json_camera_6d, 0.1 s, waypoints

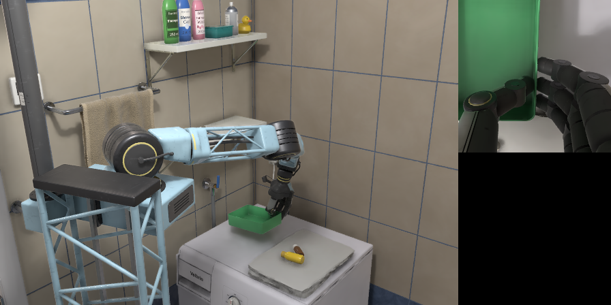R 204 274 2083, -16 87 47, 66 -26 70, 0, tips 0 -11 175, 30 9 177, 0 10 177, -30 9 178. Camera 1083, -3 -94 -34
{"arm": {"position": [0.204, 0.274, 2.083], "rotation": [-0.729, -0.429, 0.533, 0.664, -0.257, 0.702], "gripper": 0.000, "thumb": [0.000, -0.011, 0.175], "index": [0.030, 0.009, 0.177], "middle": [0.000, 0.010, 0.177], "ring": [-0.030, 0.009, 0.178]}}

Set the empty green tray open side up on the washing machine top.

{"arm": {"position": [0.179, 0.301, 2.124], "rotation": [-0.732, -0.417, 0.538, 0.664, -0.260, 0.701], "gripper": 0.001, "thumb": [0.000, 0.007, 0.166], "index": [0.030, -0.005, 0.170], "middle": [0.000, -0.004, 0.171], "ring": [-0.030, -0.004, 0.171]}}
